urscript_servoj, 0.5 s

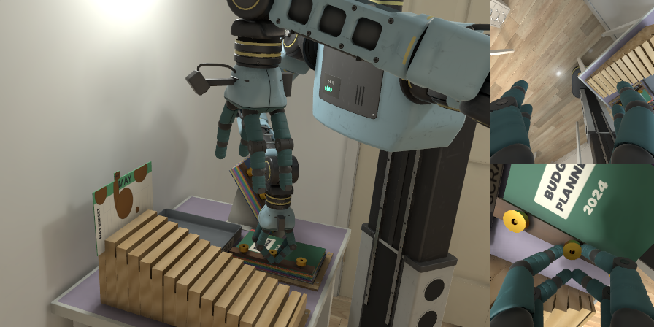R joints 16 50 -86 127 19 -78 -81, 171 -136 63, 0 0 -100, -96 26 0, 18, tips 18 -17 131, 19 17 131, -19 6 127, -19 -8 127. L joints 98 58 -80 115 -79 104 -31, 416 218 443, 0 0 -100, 0 -100 0, 112, tips 19 66 131, 19 -66 131, -19 -66 131, -19 66 131. Torso joints 852. Base. Camera 681 778 663, -39 -86 -33, -92 40 6
servoj([0.2832, 0.8672, -1.5086, 2.2156, 0.3371, -1.3682, -1.4167]) # right
rq_move(213) # right
set_thumb([0.018, -0.017, 0.131]) # right
set_index([0.019, 0.017, 0.131]) # right
set_middle([-0.019, 0.006, 0.127]) # right
set_ring([-0.019, -0.008, 0.127]) # right
servoj([1.7111, 1.0160, -1.3935, 2.0084, -1.3740, 1.8067, -0.5486]) # left
rq_move(0) # left
set_thumb([0.019, 0.066, 0.131]) # left
set_index([0.019, -0.066, 0.131]) # left
set_middle([-0.019, -0.066, 0.131]) # left
set_ring([-0.019, 0.066, 0.131]) # left
set_torso([0.852])
set_base([0.000, 0.000, 0.0000])

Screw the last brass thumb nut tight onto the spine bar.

servoj([-0.0063, 0.8738, -1.1654, 2.2195, 0.3050, -1.3939, -0.3207]) # right
rq_move(247) # right
set_thumb([0.018, -0.010, 0.128]) # right
set_index([0.019, 0.007, 0.127]) # right
set_middle([-0.019, 0.005, 0.127]) # right
servoj([1.7110, 1.0171, -1.3935, 2.0101, -1.3742, 1.8064, -0.5482]) # left
